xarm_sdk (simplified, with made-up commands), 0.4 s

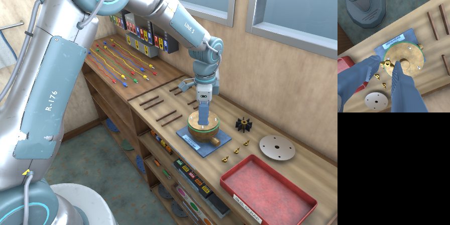R 589 90 149, -1 0 -100, 72 69 0, 31. Base. Camera 163 -356 676, 41 65 -64, 80 -59 -8
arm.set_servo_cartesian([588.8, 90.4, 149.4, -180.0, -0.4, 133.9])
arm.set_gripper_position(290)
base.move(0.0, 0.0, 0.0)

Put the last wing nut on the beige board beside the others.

arm.set_servo_cartesian([569.3, 44.2, 148.5, -180.2, -0.1, 123.5])
arm.set_gripper_position(235)
base.move(0.1, -0.1, 0.0)
